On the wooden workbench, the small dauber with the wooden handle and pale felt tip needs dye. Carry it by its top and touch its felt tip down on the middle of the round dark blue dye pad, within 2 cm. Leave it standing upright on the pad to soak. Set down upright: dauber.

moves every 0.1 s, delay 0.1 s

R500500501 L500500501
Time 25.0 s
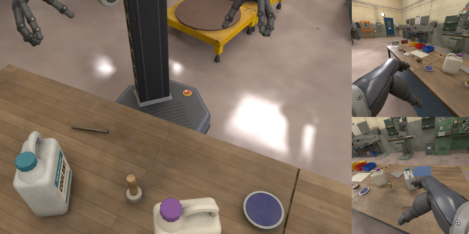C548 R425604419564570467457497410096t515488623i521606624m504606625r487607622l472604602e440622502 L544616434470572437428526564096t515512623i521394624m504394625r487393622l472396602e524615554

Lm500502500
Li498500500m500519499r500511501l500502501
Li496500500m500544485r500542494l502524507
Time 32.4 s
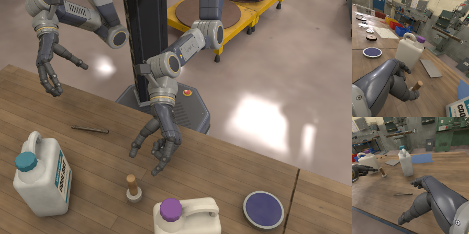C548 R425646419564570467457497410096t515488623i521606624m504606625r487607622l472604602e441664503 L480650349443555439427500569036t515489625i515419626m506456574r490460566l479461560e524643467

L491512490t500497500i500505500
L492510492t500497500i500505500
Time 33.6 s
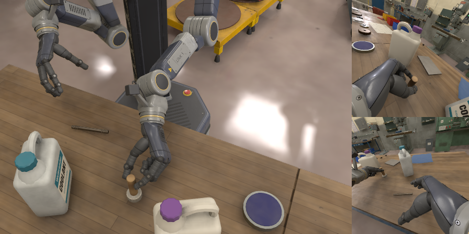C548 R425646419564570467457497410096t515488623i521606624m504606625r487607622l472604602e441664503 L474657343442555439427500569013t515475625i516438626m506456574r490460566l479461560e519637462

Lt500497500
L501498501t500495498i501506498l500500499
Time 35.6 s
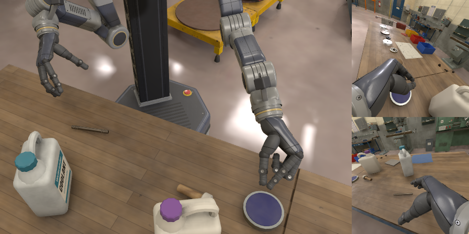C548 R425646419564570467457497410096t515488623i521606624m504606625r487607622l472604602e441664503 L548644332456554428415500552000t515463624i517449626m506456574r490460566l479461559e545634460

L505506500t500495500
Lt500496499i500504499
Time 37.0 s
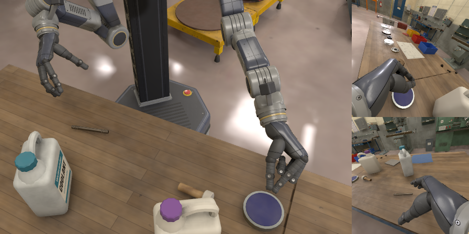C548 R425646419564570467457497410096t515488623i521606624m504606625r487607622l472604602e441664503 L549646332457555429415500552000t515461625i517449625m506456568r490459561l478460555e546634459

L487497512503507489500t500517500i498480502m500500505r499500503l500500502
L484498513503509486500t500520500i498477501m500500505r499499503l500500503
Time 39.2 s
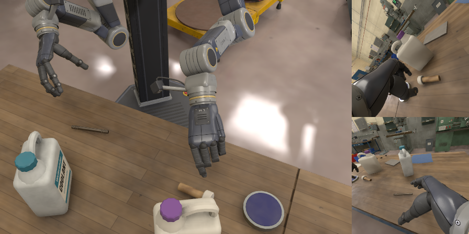C548 R425646419564570467457497410096t515488623i521606624m504606625r487607622l472604602e440665502 L513652349520593470513528595024t515480625i515426625m506456574r490460566l478461560e544630457

L483505504504510485500e492489493
L482505504504510486500
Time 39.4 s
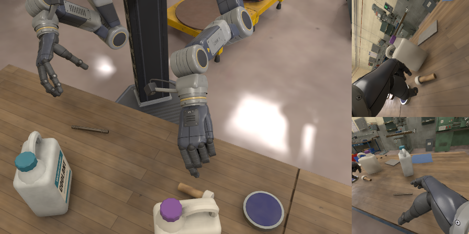C548 R425646419564570467457497410096t515488623i521606624m504606625r487607622l472604602e440665502 L509653350529591471523523595024t515480625i515426625m506456574r490460566l478461560e542628455

L482506503504509486500
L480507503504510485500
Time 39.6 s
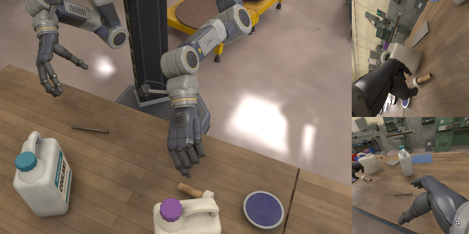C548 R425646419564570467457497410096t515488623i521606624m504606625r487607622l472604602e441664503 L506654350536589471532517593024t515480625i515426625m506456574r490460566l478461560e540626454

L480509501504510485500
L480511499503509486500
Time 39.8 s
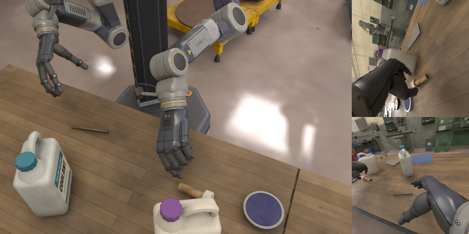C548 R425646419564570467457497410096t515488623i521606624m504606625r487607622l472604602e441664503 L501656351545585471541509591024t515480625i515426625m506456574r490460566l478461560e536624453

L485512496502507490500
L491510494501505494500
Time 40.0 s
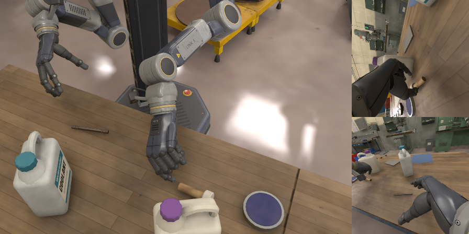C548 R424646419564570467457497410096t515488623i521606624m504606625r487607622l472604602e441664503 L497659350551580470548503588024t515480625i515426625m506456574r490460566l478461560e531622451

L496506497
L499501500
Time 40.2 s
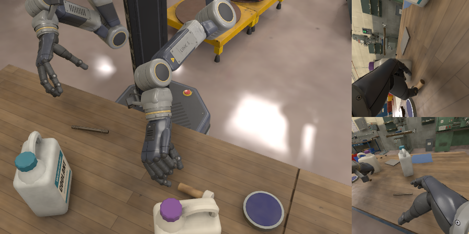C548 R424646419564570467457497410096t515488623i521606624m504606625r487607622l472604602e441664503 L496661349553579469550500587024t515480625i515426625m506456574r490460566l478461560e527620451

hold
hold
hold
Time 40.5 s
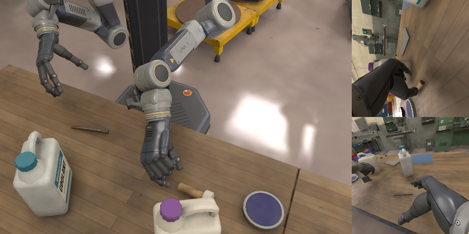C548 R424646419564570467457497410096t515488623i521606624m504606625r487607622l472604602e441664503 L496661348553579469550500586024t515480625i515426625m506456574r490460566l478461560e527620451

hold
L501499501
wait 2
L505505499
L508510497
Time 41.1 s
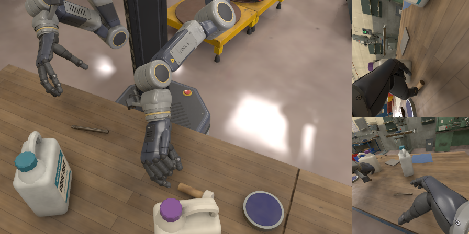C548 R424646419564570467457497410096t515488623i521606624m504606625r487607622l472604602e441664503 L496661348553579469550500586024t515480625i515426625m506456574r490460566l478461560e527620451

L510513497
L510513496500500500500
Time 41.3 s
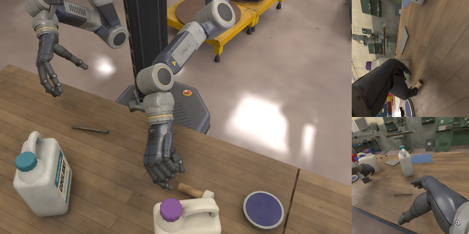C548 R424646419564570467457497410096t515488623i521606624m504606625r487607622l472604602e441664503 L497663348553579469550500587024t515480625i515426625m506456574r490460566l478461560e527620451

L509512496
L507510497
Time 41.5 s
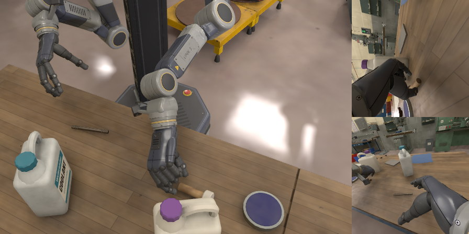C548 R425646419564570467457497410096t515488623i521606624m504606625r487607622l472604602e441664503 L500667346553579469550500587024t515480625i515426625m506456574r490460566l478461560e526620451

L506508499
L505506499
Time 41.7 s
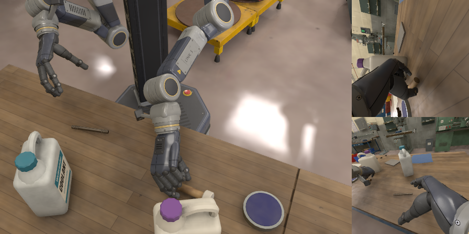C548 R424646419564570467457497410096t515488623i521606624m504606625r487607622l472604602e441664503 L501670345553579469550500587024t515480625i515426625m506456574r490460566l478461560e526620451

L504503500
hold
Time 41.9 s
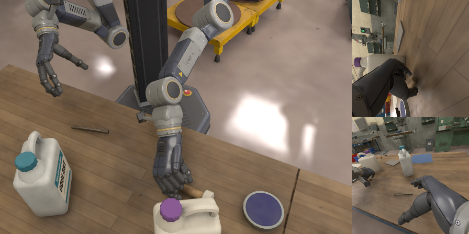C548 R424646419564570467457497410096t515488623i521606624m504606625r487607622l472604602e441664503 L502671345553579469550500587024t515480625i515426625m506456574r490460566l478461560e525620451

hold
hold
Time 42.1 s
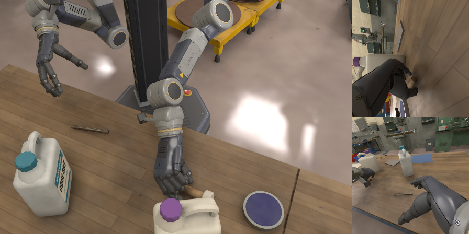C548 R424646419564570467457497410096t515488623i521606624m504606625r487607622l472604602e441664503 L503672345553579469550500587024t515480625i515426625m506456574r490460566l478461560e525620451

Lt500495500i500505500
hold
Lt500495500i500505500
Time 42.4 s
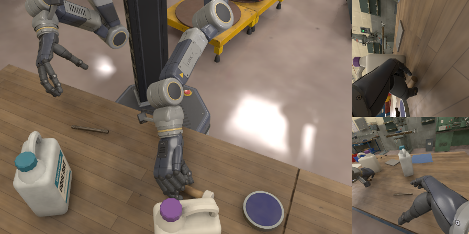C548 R424646419564570467457497410096t515488623i521606624m504606625r487607622l472604602e441664503 L503672345553579469550500587020t515478625i515428625m506456574r490460566l478461560e525620451

Lt500495500i500505500
Lt500495500i500505500
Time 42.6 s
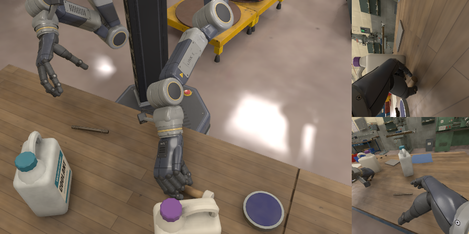C548 R424646419564570467457497410096t515488623i521606624m504606625r487607622l472604602e441664503 L503672345553579469550500587016t515475625i515431625m506456574r490460566l478461560e525620451

Lt500495500i500505500
Lt500495500i500505500
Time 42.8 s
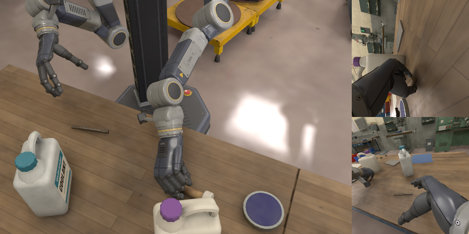C548 R424646419564570467457497410096t515488623i521606624m504606625r487607622l472604602e441664503 L503672345553579469550500587011t515472625i515434626m506456574r490460566l478461560e525620451

Lt500495500i501505500
Lt500495500i501506500
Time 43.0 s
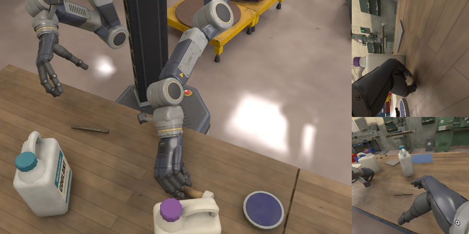C548 R424646419564570467457497410096t515488623i521606624m504606625r487607622l472604602e441664503 L503672345553579469550500587008t515469625i515437626m506456574r490460566l478461560e525620451

Lt500497499i500504499m500500499
Lt500496498i500505498m500500497r500499498l501500498
Lr500500497
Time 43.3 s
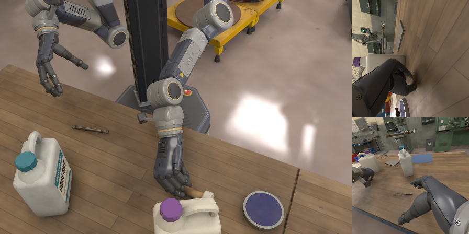C548 R424646419564570467457497410096t515488623i521606624m504606625r487607622l472604602e441664503 L502671345553579469550500587007t515469625i516438626m506456574r490460566l478461560e525620451

Lm500500497l501500497
Li500503499m500500497r500500497
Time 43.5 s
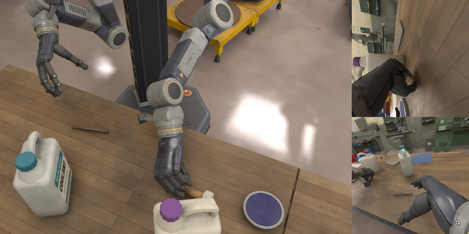C548 R424646419564570467457497410096t515488623i521606624m504606625r487607622l472604602e441664503 L503672345553579469550500587007t515469624i515438625m506456572r490460564l479461558e525620451

hold
Lm500500498r500499498l500499498
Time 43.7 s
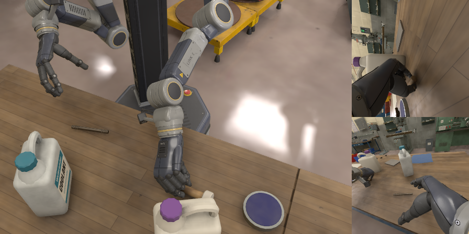C548 R425646419564570467457497410096t515488623i521606624m504606625r487607622l472604602e441664503 L503672345553579469550500587007t515469624i515438625m507456571r490460563l479461557e525620451

hold
L500496501
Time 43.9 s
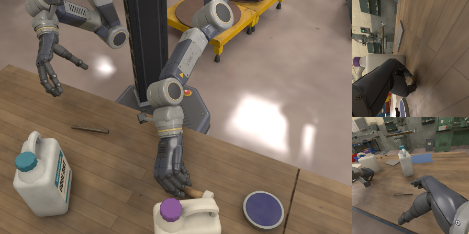C548 R424646419564570467457497410096t515488623i521606624m504606625r487607622l472604602e441664503 L503672345553579469550500587007t515469624i515438625m507456569r490459562l479460556e525620451

L501492502
L501486502
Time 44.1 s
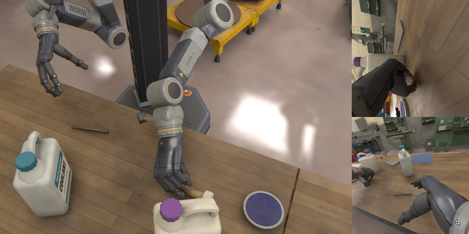C548 R424646419564570467457497410096t515488623i521606624m504606625r487607622l472604602e441664503 L502671345553579469550500587007t515469624i515438625m507456569r490459561l479460555e525620451

L501483503
L501481503
